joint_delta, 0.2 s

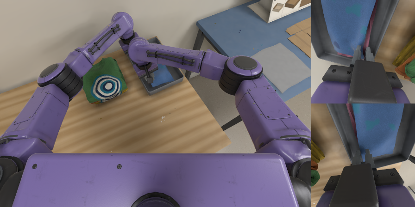R joints 76 4 86 70 -76 -105 74, 518 30 40, 7 -14 -99, 45 -88 16, 16. L joints 69 11 110 44 -82 -93 -96, 660 105 38, 7 -14 -99, -45 88 -16, 16. Torso joints 744. Base. Head 0 66. Camera 110 0 656, 41 0 -91, 0 -100 0

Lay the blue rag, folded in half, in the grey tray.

R513522519522530500491500 L527484490485521446532500 B500500500 E500499
